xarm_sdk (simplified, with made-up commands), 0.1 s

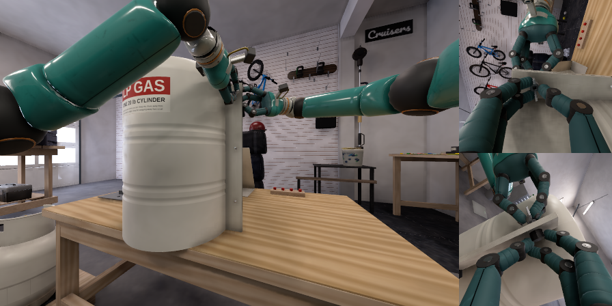R 649 -117 1024, -13 99 2, 39 3 92, 0, tips 0 -11 143, 12 19 147, -12 -6 140. L 604 -87 1030, 89 -44 -12, -14 0 -99, 5, tips 0 12 146, 12 -11 147, -12 -8 147. Base. Head -9 0. Camera 173 -13 858, 99 -15 0, -15 -99 0
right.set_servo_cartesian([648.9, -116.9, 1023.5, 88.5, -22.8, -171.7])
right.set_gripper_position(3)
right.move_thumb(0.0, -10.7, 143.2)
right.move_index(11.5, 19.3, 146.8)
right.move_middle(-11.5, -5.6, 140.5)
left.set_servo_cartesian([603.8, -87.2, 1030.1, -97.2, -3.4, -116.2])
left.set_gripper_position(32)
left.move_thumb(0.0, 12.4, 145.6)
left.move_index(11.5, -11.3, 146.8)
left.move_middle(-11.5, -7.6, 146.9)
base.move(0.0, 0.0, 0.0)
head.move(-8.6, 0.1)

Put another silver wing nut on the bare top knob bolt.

right.set_servo_cartesian([647.9, -116.1, 1023.3, 88.6, -22.8, -171.7])
right.set_gripper_position(0)
right.move_thumb(0.0, 9.6, 132.8)
right.move_index(11.5, -12.6, 130.9)
right.move_middle(-11.5, -13.5, 136.0)
left.set_servo_cartesian([607.5, -89.6, 1030.1, -97.5, -2.5, -115.7])
left.set_gripper_position(0)
left.move_thumb(0.0, 8.0, 143.8)
left.move_index(11.5, -7.7, 145.7)
left.move_middle(-11.5, -5.4, 146.1)
head.move(-8.4, 0.1)
